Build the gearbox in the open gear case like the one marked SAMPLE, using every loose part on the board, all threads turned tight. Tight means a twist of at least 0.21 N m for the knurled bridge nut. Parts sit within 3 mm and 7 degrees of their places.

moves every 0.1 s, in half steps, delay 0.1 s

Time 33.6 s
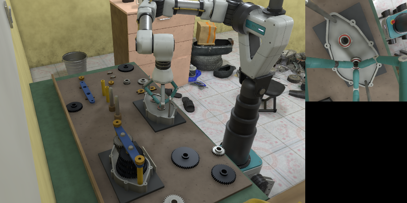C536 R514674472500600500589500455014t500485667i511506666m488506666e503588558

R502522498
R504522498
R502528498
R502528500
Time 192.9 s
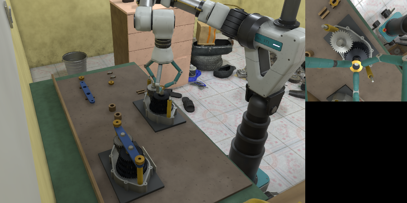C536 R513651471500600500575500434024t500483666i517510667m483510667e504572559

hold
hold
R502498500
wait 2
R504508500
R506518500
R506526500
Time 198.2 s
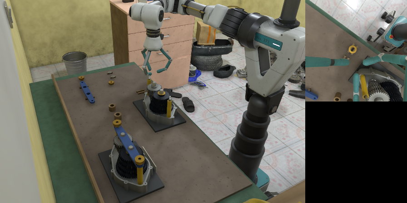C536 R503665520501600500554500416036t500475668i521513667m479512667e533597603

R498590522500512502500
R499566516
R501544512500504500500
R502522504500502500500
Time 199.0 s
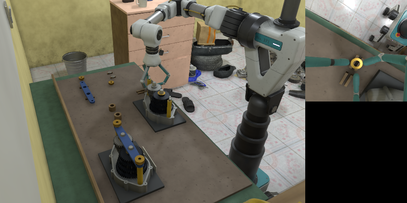C536 R502682524500600500548500412036t500475668i521513667m479512667e536599605

R504508498
R504516498
R506520498
R504516500
hold
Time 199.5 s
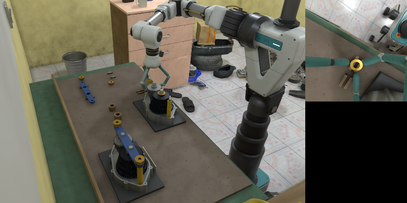C536 R503685524500600501548500412036t500475668i521513667m479512667e536599605

R502502498
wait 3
Rt500503499i498498500m502499500
Rt500505499i496497500m504497500
Rt500505500
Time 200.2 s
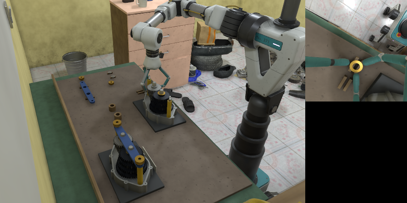C536 R503685524500600500548500412033t500477667i520512667m480512667e536599605

Rt500505500i496498500m504498500
Rt500501500i498499500m501499500
Rt500503498i495497498m504498498
R502498500t500504498i494497498m506497498
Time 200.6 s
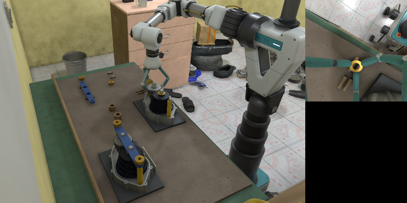C536 R503685524500600500548500412026t500481667i517510667m483510667e536599605

R502486500
R502468498i494497497m506497497
R503438492500494500500t500505497i493496496m507496496
R505410484500488500500i492496496m508496496
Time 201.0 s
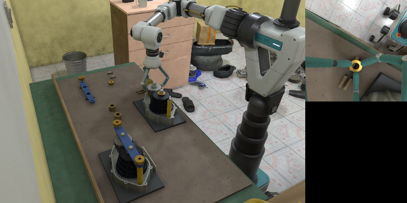C536 R502683524500600500548500412025t500482667i517509668m483509667e536599605

R504386476500478500500
R506374470500472500500t500507497i491495495m509495495
R505372462500468500500i490494495m510494495
R506382454500466500500t500508496i489494494m511494494
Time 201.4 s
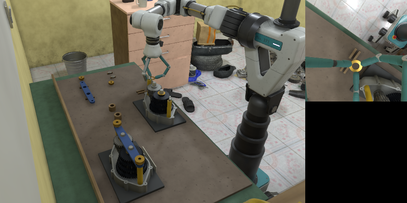C536 R503664520500600500558500419025t500482666i517509667m483510667e533596603

R507404430500464500500
R509430408502464500500t500510495i488493493m512493493e433446435
R511454384502464500500i487493493m513492493e420438414
R512474377500466500500t500511494i486492492e425438404
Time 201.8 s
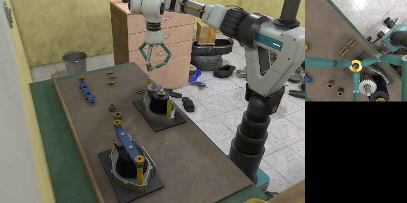C536 R504649508500600500574500433025t500482667i517509667m483510667e521587591

R513494383500470500500i485492492m514491492e433456407
R510508402498476500500t500512493i485491491m515491491e450474422
R509520433
R505524462t500513492i483490490m517490490
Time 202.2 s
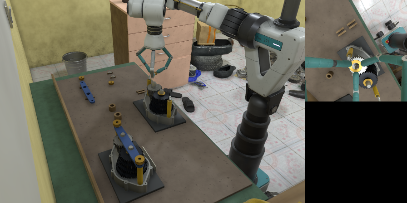C536 R505648490500600501584501446024t500482666i517510667m483509667e511580576

R505518484
Rt500514492i482489489m518489489
R504502498
Rt500515491i481488488m519489488
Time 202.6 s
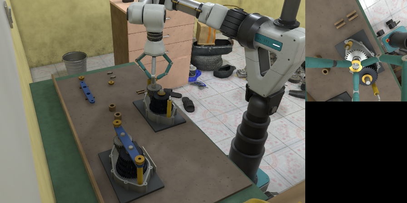C536 R505651486500600500585500447024t500482666i517510667m483509667e510581574

hold
hold
R504506498
R506516498
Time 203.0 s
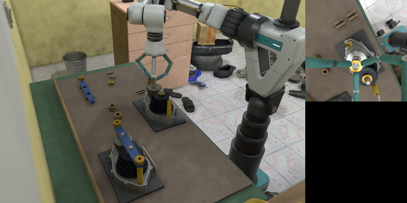C536 R505652486500600500585500447024t500482666i517510667m483510667e510581575

R506524498
R506526500
R504524500
R504520500
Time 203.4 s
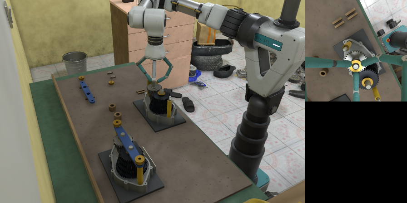C536 R506656486500600500585500447024t500482666i517510667m483510667e509582575

R502512498
R502506498
hold
hold
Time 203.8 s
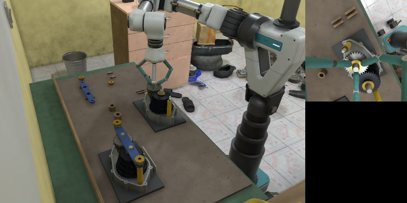C536 R506658486500600500585500447025t500482666i517510667m483510667e509583575

Rt500508496i490494495m510494495
Rt500501500i499500500m501500500
Rt500499500i501500500m499500500
Rt500498500i501501500m498501500
Rt500497500i502501500
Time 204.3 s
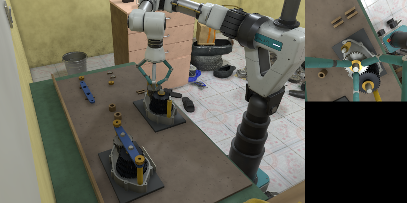C536 R506658486500600500585500447025t500482666i517510667m483510667e509583575

Rt500496500i503502500m497502500
Rt500496500i504502500m496502500
Rt500496501
Ri502501500m498501500
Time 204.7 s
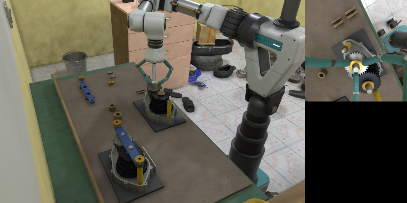C536 R506658486500600500585500447034t500477666i521512667m479512667e509583575

hold
R504490498
R504480498
R504464498
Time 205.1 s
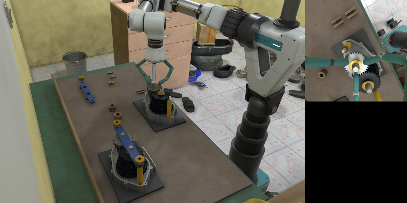C536 R506657486500600500585500447037t500475667i522512667m478512667e509583575

R502452500
R502450500
R502458500
R504470498
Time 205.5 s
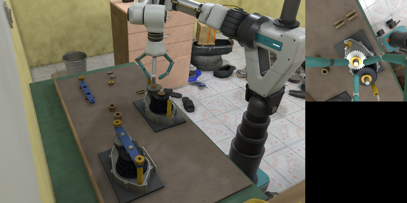C536 R506650486500600500585500447037t500475667i522512667m478512667e510581575

hold
hold
hold
hold
R483496507500494500500t500495500i504502500m496502500e507500511
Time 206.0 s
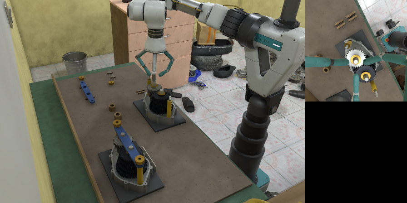C536 R506648486500600500585500447037t500475667i522512667m478512667e510580574

R459496513500488500500
R426496524500478500500i503502500m497502500
R403502533500470502500
R391516538502464502500
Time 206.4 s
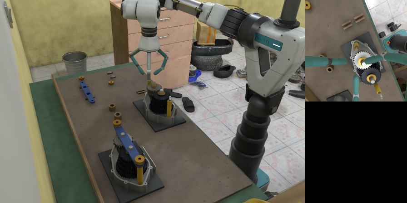C536 R495648489500600500590500457046t500470667i526515667m474515668e511581577

R387532539502458502500
R389546540502456502500
R391550538500454502500e500518504
R395552536500454502500e496514498
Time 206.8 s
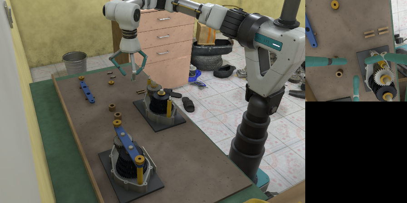C536 R476655496500600501598500480046t500470667i526515667m474515668e511585577

R397550536500454502500
R399552534500454502500
R397550536500454502500
R395552536500454502500
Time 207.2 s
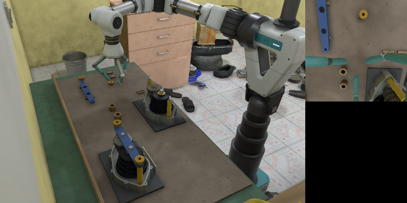C536 R458664502501600500600499507046t500470667i526515667m474515668e509587575

R393552538500454502500
R391554536500454504500
R393552536500458504500
R403548533500464504500
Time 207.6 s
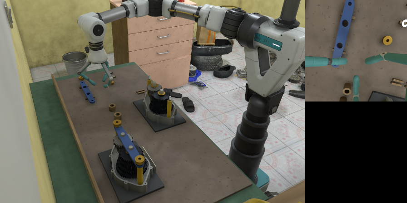C536 R439674508501600500594499533046t500470667i526515667m474515668e505591568

R418540528500470502500
R438530521500478502500
R459518515500486502500
R479508508
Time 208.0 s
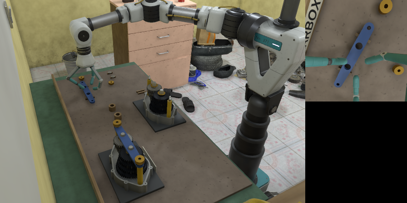C536 R426680512501600500589499546046t500470667i526515667m474515668e501594561

hold
hold
hold
hold
R504510498
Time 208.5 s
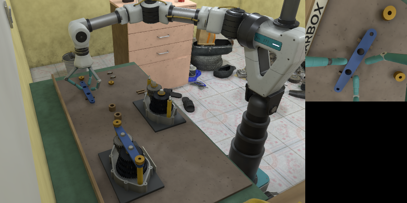C536 R425681513500600500588500547046t500470667i526515667m474515668e501595560

R504524498
R504530498
R502526500
hold
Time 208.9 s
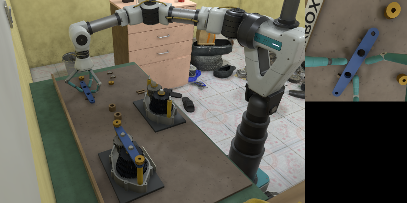C536 R425685513500600500588500547046t500470667i526515667m474515668e501596560

R504504500
hold
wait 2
Rt500502500i498499500m502499500
Rt500505500i496498500m504498500
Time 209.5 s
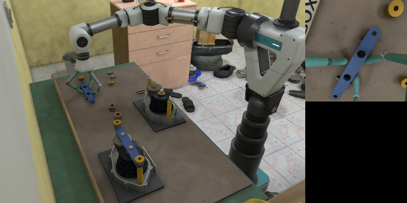C536 R425686513500600500588500547046t500471667i525515667m475515668e501597560

Rm504498500
Rt500505500i496497500m504498500
Rt500501499i498499499m502499499
Rt500505497i494496497m506496497
Rt500509495i490494494m510493494
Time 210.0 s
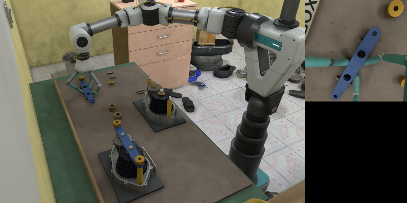C536 R425686513500600500588500547037t500474667i521513667m479513667e501597560

Ri491494495
R504494498t500511496i493494497m507493497
R506482498i494494498m506494498
R510468495e500488500
